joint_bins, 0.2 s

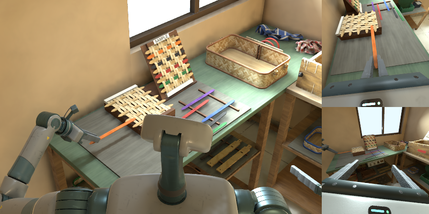R joints -19 30 79 144 -77 83 -4, 341 -450 1108, 89 37 -25, 33 -92 -20, 128. L joints 32 47 -15 106 -108 77 -18, 668 314 943, 49 -50 -72, -71 -70 0, 15. Torso joints 702. Base. Camera -573 9 2030, 80 2 -60, 2 -100 -1

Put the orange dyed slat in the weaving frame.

128 128 128 128 128 128 128 255 124 127 128 126 128 124 123 1 128 128 128 128
